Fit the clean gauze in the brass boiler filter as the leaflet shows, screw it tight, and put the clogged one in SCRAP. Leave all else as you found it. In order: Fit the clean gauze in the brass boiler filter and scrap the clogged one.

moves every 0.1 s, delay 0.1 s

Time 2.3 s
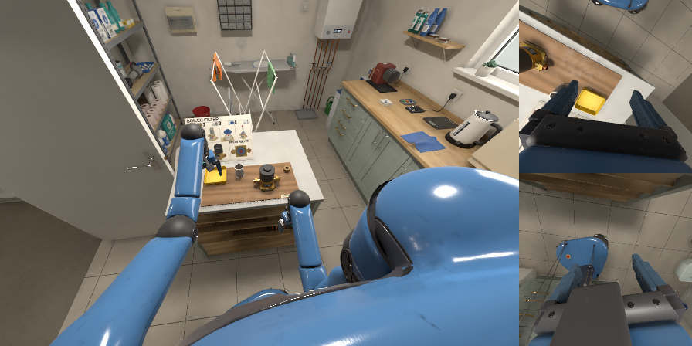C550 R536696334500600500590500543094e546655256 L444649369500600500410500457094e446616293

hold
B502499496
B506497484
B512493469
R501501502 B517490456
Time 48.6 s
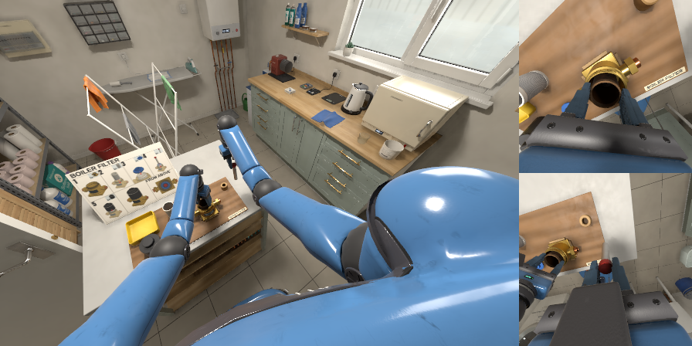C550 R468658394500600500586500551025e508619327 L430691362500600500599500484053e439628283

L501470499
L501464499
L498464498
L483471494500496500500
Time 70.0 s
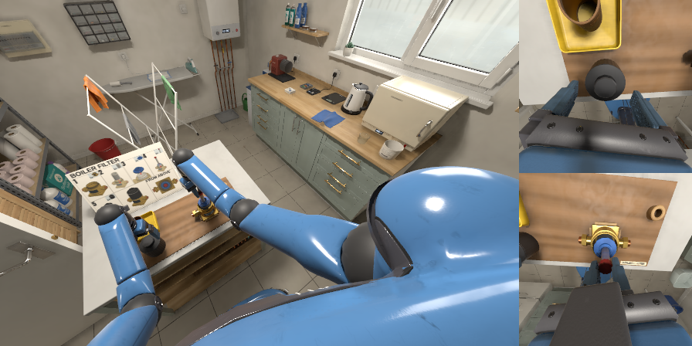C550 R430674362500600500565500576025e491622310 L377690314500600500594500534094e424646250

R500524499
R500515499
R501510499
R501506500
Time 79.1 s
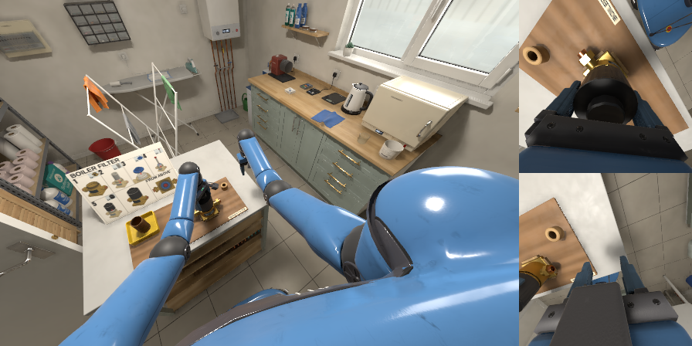C550 R485679403500600500592500540052e517622329 L430690362500600500462500407086e440628283

L501500500500555500500
L501500500500555500500
L501500500500555500500
L501500500500555500500
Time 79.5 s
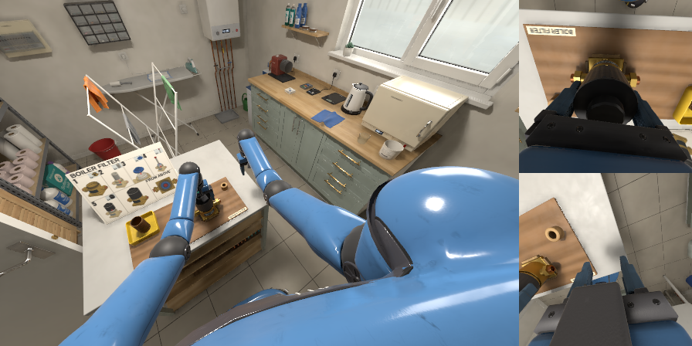C550 R485679403500600500592500540052e517622329 L430690362500600500406500465086e440628283

L501500500500554500500
L501500500500554500500
L501500500500555500500
L501500500500555500500
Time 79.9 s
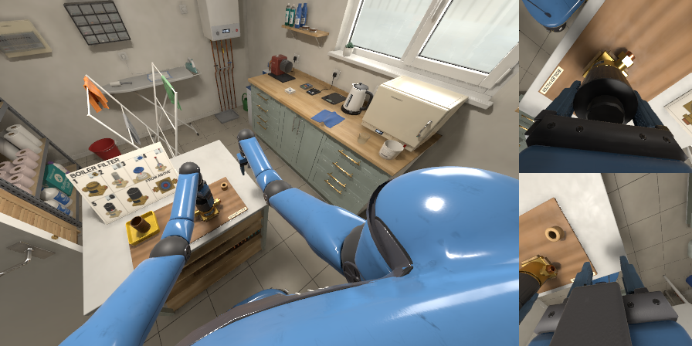C550 R485679403500600500592500540052e517622329 L430690362500600500416500555086e440628283

L500500500500555500500
L500500500500555500500
L500500500500554500500
L500500500500554500500
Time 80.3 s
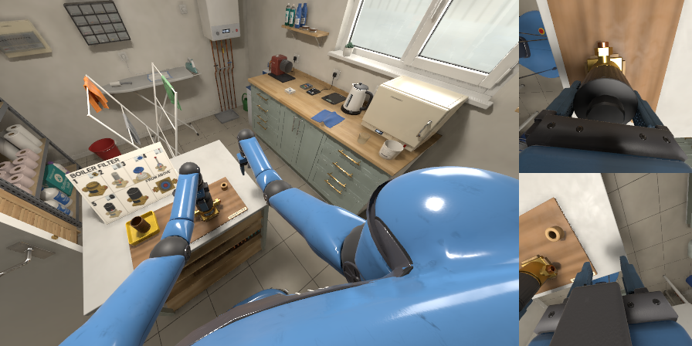C550 R485679403500600500592500540052e517622329 L430690362500600500475500597086e440628283

L500500500500551500510
L500500500500533500500
L500500500500513500500
hold
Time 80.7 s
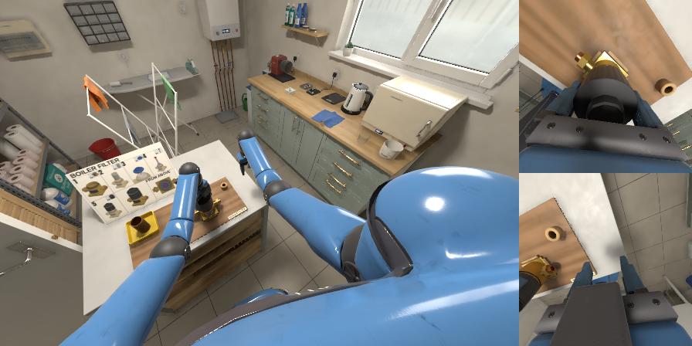C550 R485679403500600500592500540052e517622329 L430690362500600500543500590094e440628283

L500500500500496500500
L500500500500477500500
L500500500500456500500
L500499499500447500500
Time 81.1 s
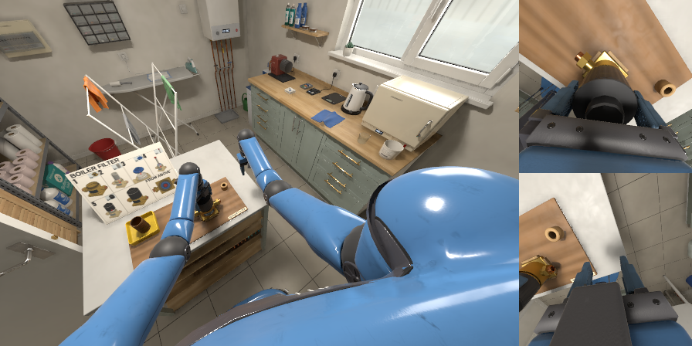C550 R485679403500600500592500540052e517622329 L430690362500600500521500598094e440628283

L501499499500445500500
L501500500500445500500
L500500500500446500500
L500499500500446500500
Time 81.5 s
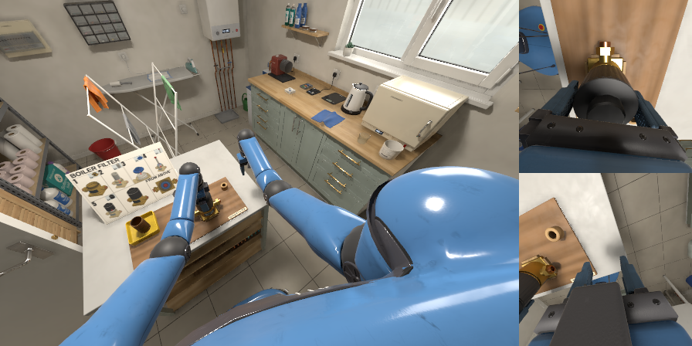C550 R485679403500600500592500540052e517622329 L430690362500600500442500582094e440628283

L500499499500445500500
L500499499500445500500
L500500500500445500500
L500500500500445500500
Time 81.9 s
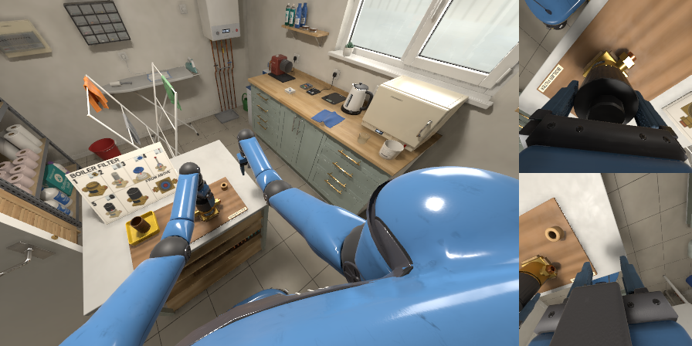C550 R485679403500600500592500540052e517622329 L430690362500600500403500523094e440628283

L500499500500446500500
L500499500500446500500
L500500500500445500500
L500500499500445500500
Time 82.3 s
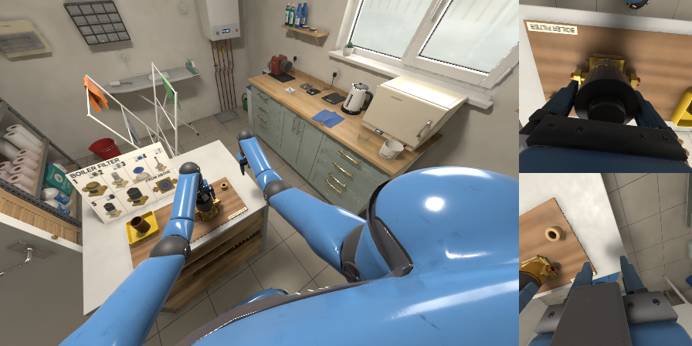C550 R485679403500600500592500540052e517622329 L430690362500600500418500443094e440628283

L500499499500446500500
L500499500501446500500
L500499500501445500500
L500500499500445500500
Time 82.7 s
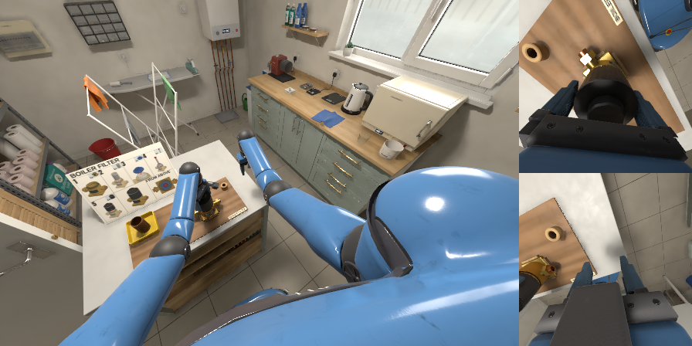C550 R485679403500600500592500540052e517622329 L430690362500600500486500401094e440628283

L500500500500445500500
L500500500500446500500
L500499500500446500500
L500499500500445500500
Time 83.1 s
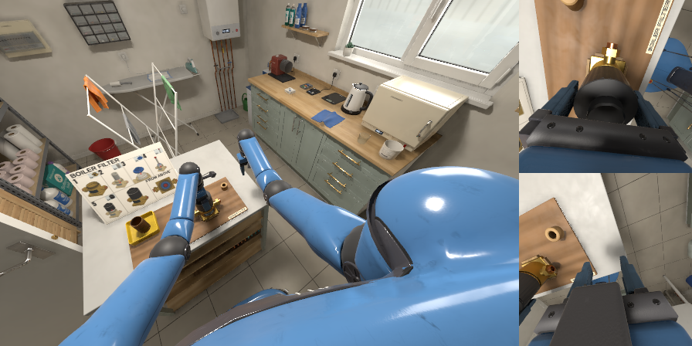C550 R485679403500600500592500540052e517622329 L430690362500600500564500423094e440628283

L500499500500449500460
L500500499500468500460
L500500499500487500460
L500500500500497500460
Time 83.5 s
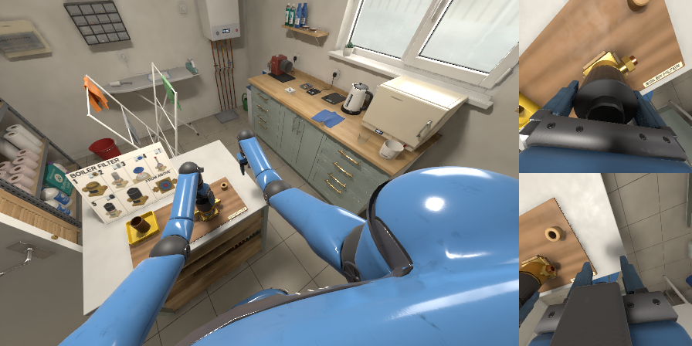C550 R485679403500600500592500540052e517622329 L430690362500600500598500482088e440628283

L500500500500500500490
L500500500500501500490
L500500500500500500490
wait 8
L500501500500523500500
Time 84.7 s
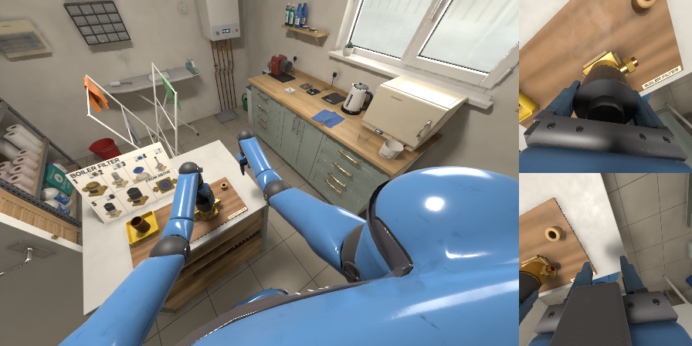C550 R485679403500600500592500540052e517622329 L430690362500600500599500484087e439628283

L500501500500546500500
L500501500500554500500
L500501500500555500500
L500501500500555500500
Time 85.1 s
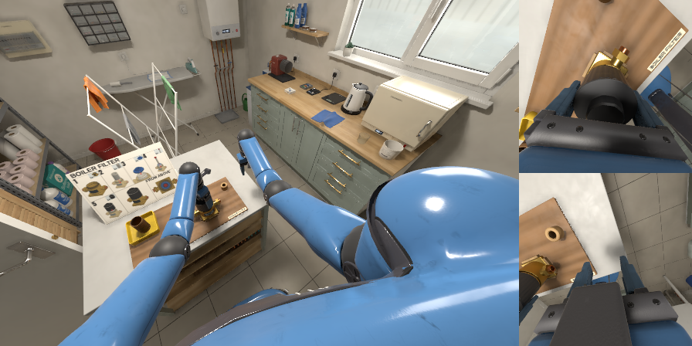C550 R485679403500600500592500540052e516622329 L430690362500600500576500435087e439628283

L500501500500555500500
L500501500500555500500
L500501500500555499500
L500501500500554499500
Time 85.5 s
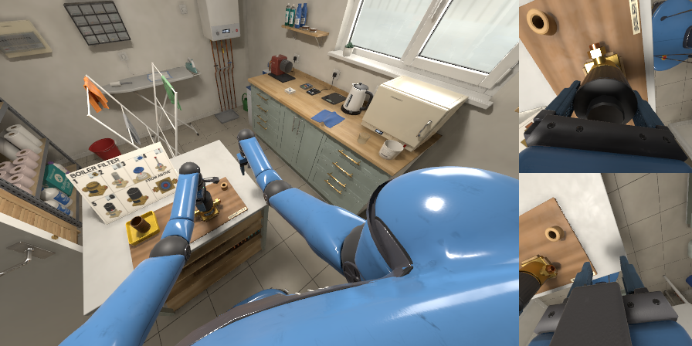C550 R485679403500600500592500540052e517622329 L430690362500600500503500400087e440628283

L500501500500554500500
L500501500500555500500
L500501501500555500500
L500501501500554500500
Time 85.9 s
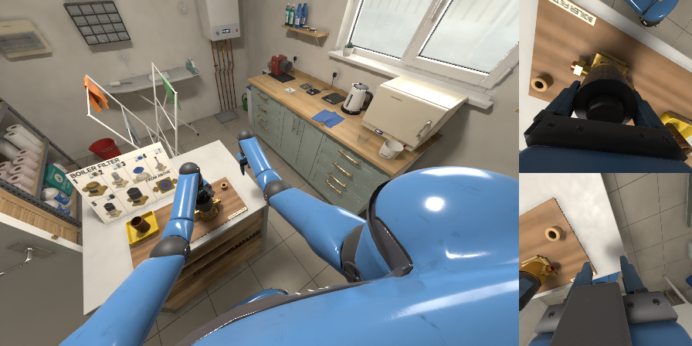C550 R485679403500600500592500540052e517622329 L430690362500600500428500430087e440628283

L500501501500554500500
L501501500500555500500
L501501500500555500500
L501501500500555500500
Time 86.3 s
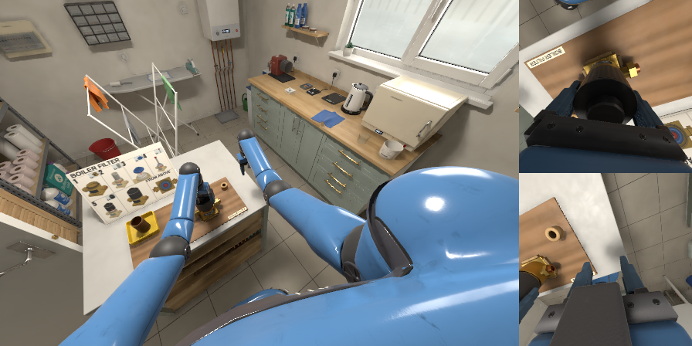C550 R485679403500600500592500540052e517622329 L430690362500600500400500506087e440628283

L501501500500554500500
L501501500500554500500
L501501500500555500500
L501501500500555500500
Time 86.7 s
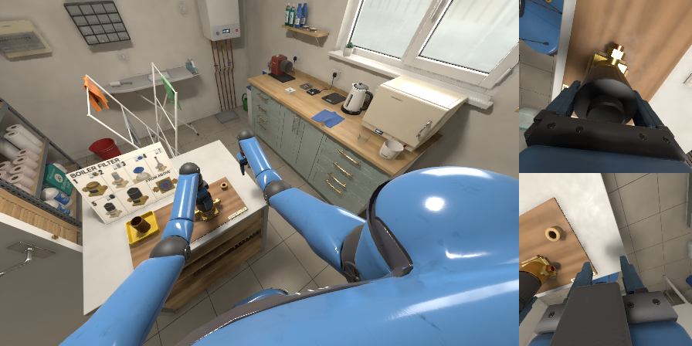C550 R485679403500600500592500540052e517622329 L430690362500600500437500578087e440628283

L501501500500555500500
L501501500500555500500
L501501500500551500510
L501501500500532500500
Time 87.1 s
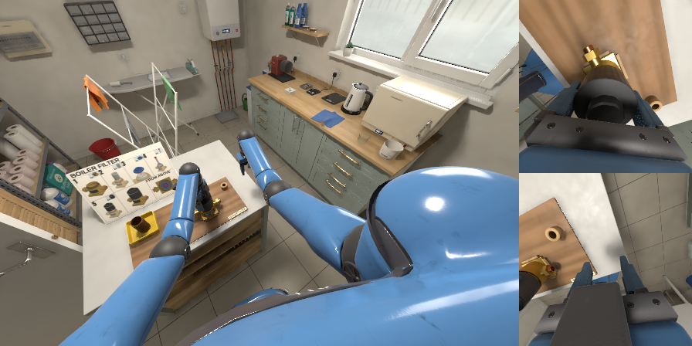C550 R485679403500600500592500540052e517622329 L430690362500600500516500599087e440628283

L501501500500513500500
hold
L501501500500496500500
L500500500500476500500
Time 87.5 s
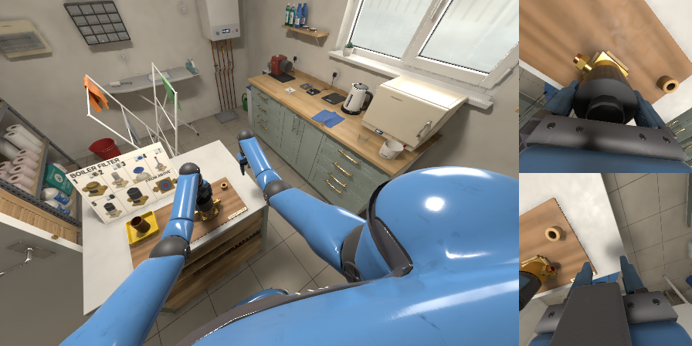C550 R485679403500600500592500540052e517622329 L430691362500600500544500590094e440628283

L500499500500456500500
L500499499500447500500
L500499499500446500500
L500500500500446500500
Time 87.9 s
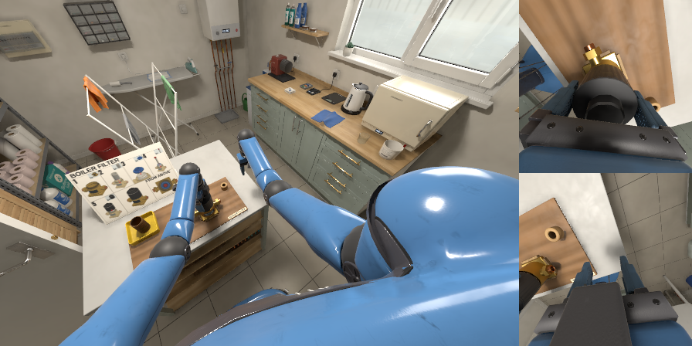C550 R485679403500600500592500540052e517622329 L430691362500600500490500600094e440628283

L500500500500445500500
L500499500500445500500
L500499500500445500500
L500500500500445500500
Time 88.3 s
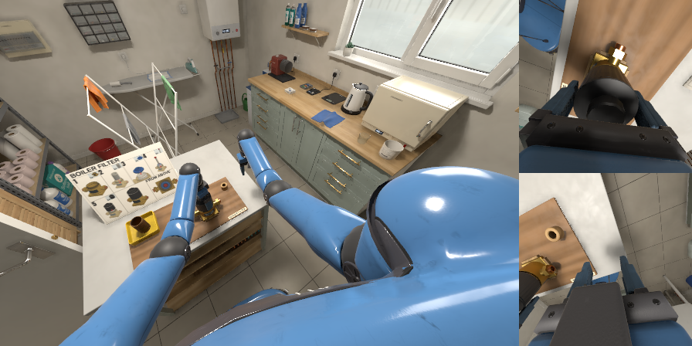C550 R485679403500600500592500540052e517622329 L430691362500600500414500551094e440628283

L500500499500446500500
L500499499500446500500
L500500500500445500500
L500500500500445500500
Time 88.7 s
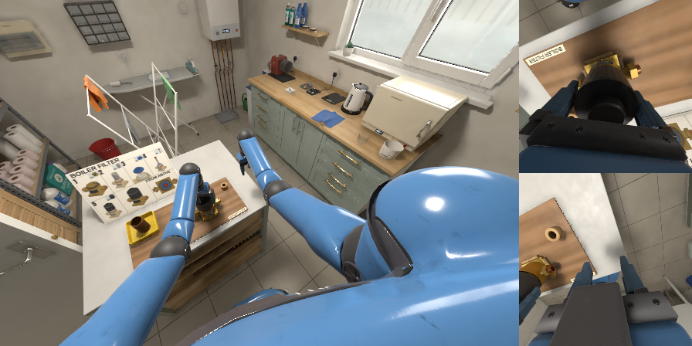C550 R485679403500600500592500540052e517622329 L430691362500600500402500481094e440628283

L500499500500446500500
L500499500500446500500
L500500500500445500500
L500500500500445500500
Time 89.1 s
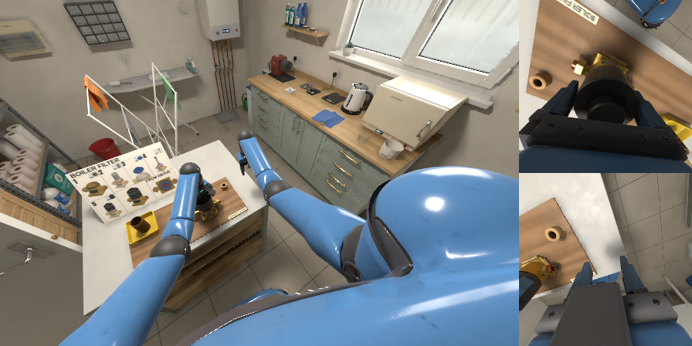C550 R485679403500600500592500540052e517622329 L430691362500600500448499415094e440628283

L500499500501445500500
L500499500501446500500
L500500499500446500500
L500500499500445500500
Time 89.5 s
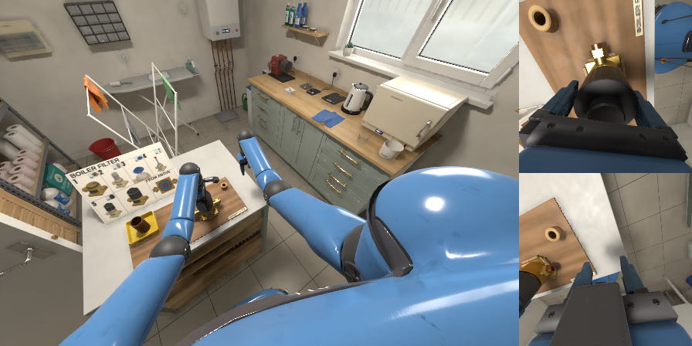C550 R485679403500600500592500540052e517622329 L430691362500600500528500404094e440628283

L500499500500445500500
L500499500500446500500
L500500500500449500460
L500500499500467500460
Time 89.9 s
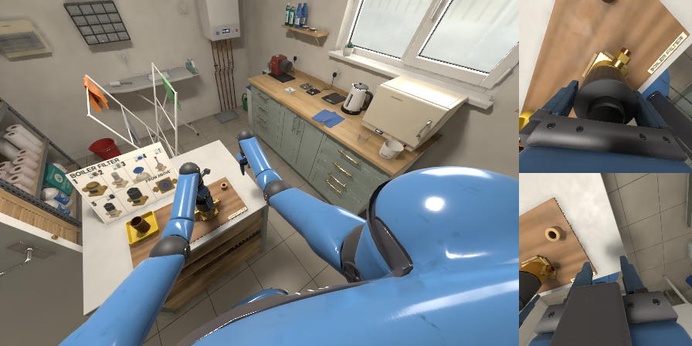C550 R485679403500600500592500540052e517622329 L430691362500600500590500456094e440628283

L500499499500488500460
L500500500500498500500
L500500500500500500460
L500500500500500500490
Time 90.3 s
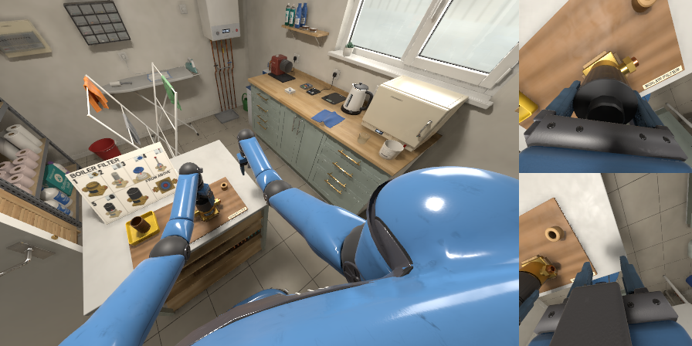C550 R485679403500600500592500540052e517622329 L430691362500600500599500484087e439628283

L500500500500500500490
L500500500500500500490
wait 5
L500500500500523500500
L500500500500546500500
L500500500500554500500
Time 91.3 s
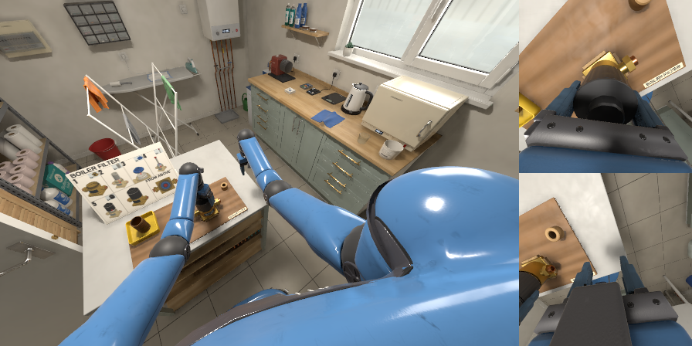C550 R485679403500600500592500540052e517622329 L430691362500600500596500471087e439628283

L500500500500555500500
L500500500500555500500
L500500500500554500500
L500500500500554500500
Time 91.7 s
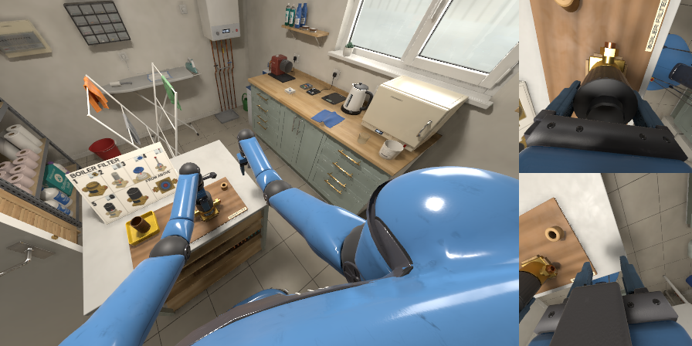C550 R485679403500600500592500540052e517622329 L430691362500600500533500406087e440628283

L500500500500555500500
L500500500500555500500
L500500500500555500500
L500500500500555500500
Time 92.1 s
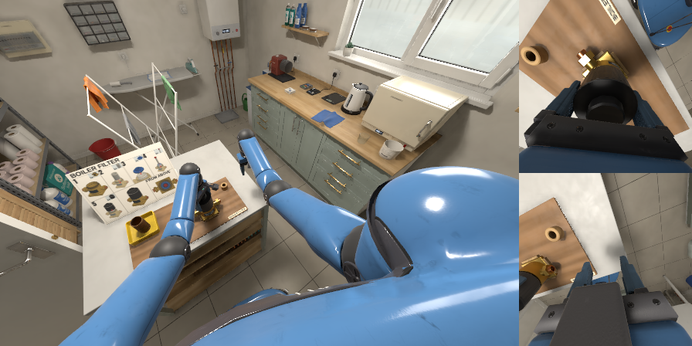C550 R485679403500600500592500540052e517622329 L430691362500600500453500412087e440628283

L500500500500554499500
L500500500500554499500
L500500500500555500500
L500500501500555500500
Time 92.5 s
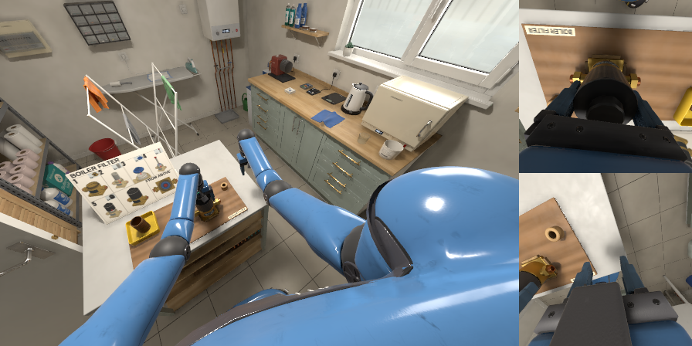C550 R485679403500600500592500540052e516622329 L430691362500600500406500465087e440628283

L501500501500554500500
L501500501500554500500
L501500500500555500500
L501500500500555500500
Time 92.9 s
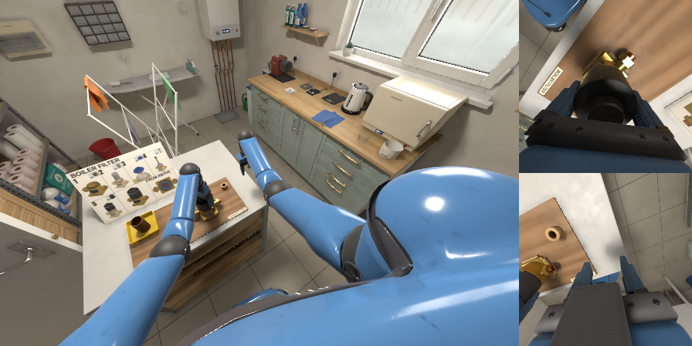C550 R485679403500600500592500540052e517622329 L430691362500600500416500555087e440628283

L501500500500555500500
L501500500500555500500
L501500500500555500500
L501500500500554500500
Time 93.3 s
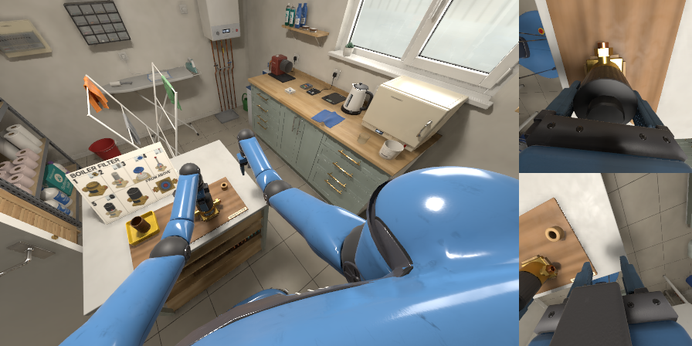C550 R485679403500600500592500540052e517622329 L430691362500600500474500597087e440628283

L501500500500551500510
L501500500500533500500
L501500500500513500500
hold
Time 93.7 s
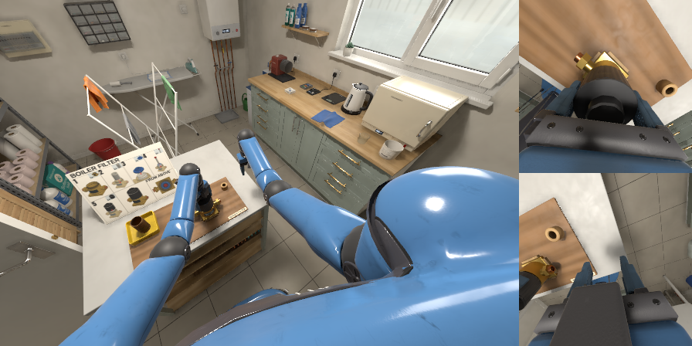C550 R485679403500600500592500540052e517622329 L430691362500600500542500591088e440628283

L500500500500496500500
L500500500500476500500
L500500499500456500500
L500499499500447500500
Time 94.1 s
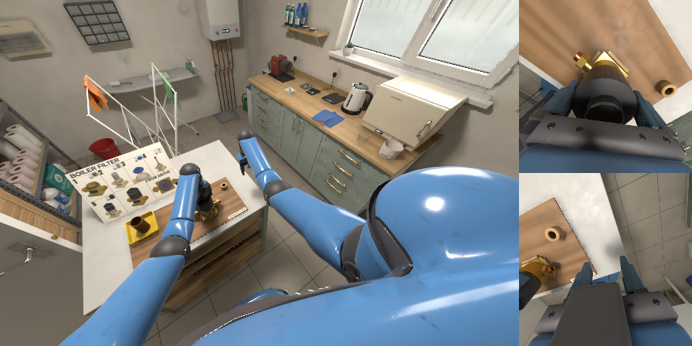C550 R485679403500600500592500540052e517622329 L430691362500600500521500598094e440628283

L500499499500445500500
L500500500500445500500
L500500500500445500500
L500499500500445500500
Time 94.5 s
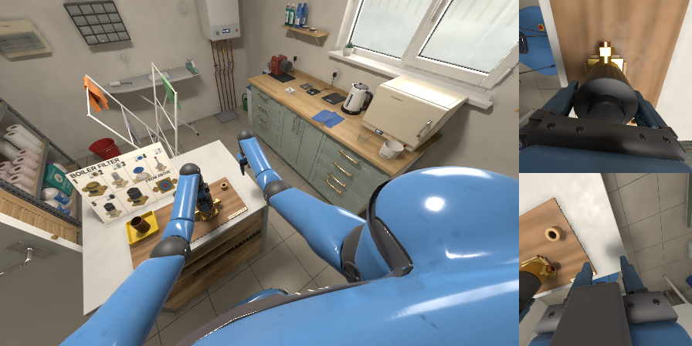C550 R485679403500600500592500540052e517622329 L430691362500600500451500587094e440628283

L500499500500446500500
L500500500500445500500
L500500499500445500500
L500499499500446500500
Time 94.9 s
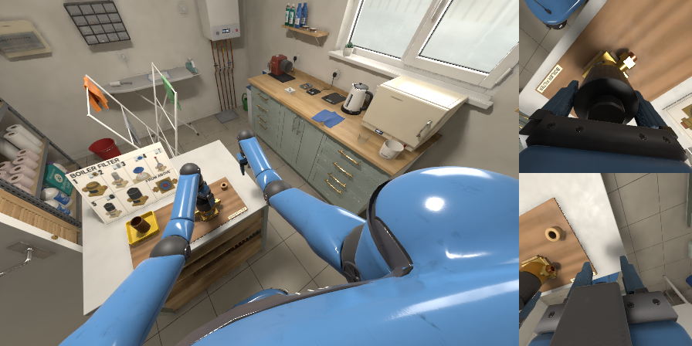C550 R485679403500600500592500540052e517622329 L430691362500600500402500522094e440628283

L500499500500445500500
L500500500500445500500
L500500500500446500500
L500500500500445500500
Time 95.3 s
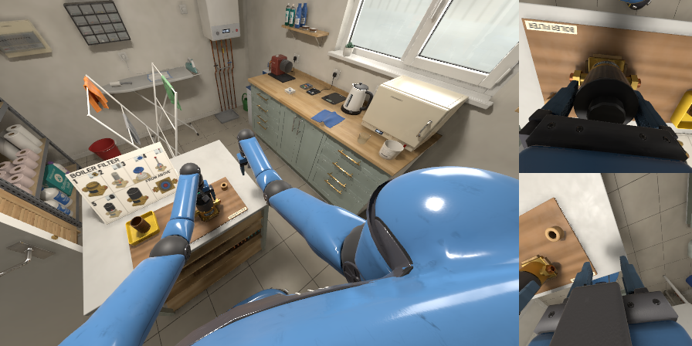C550 R485679403500600500592500540052e517622329 L430691362500600500424499435094e440627283

L500499500501445500500
L500499499501445500500
L500500499500449500460
L500500500500468500460
